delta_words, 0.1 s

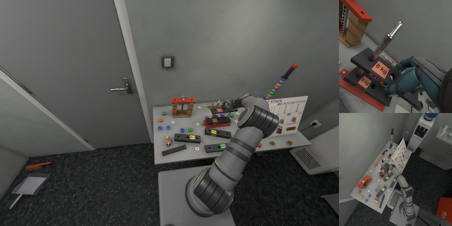R 407 612 571, -3 100 1, -3 -1 100, 42, tips 13 15 104, 18 68 105, 4 72 105. Base. Camera 790, 0 75 66, 100 0 0

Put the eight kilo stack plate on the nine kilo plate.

R left 1 down 57 near 1 tipaway 0 close 15t504534488i499476495m500487498
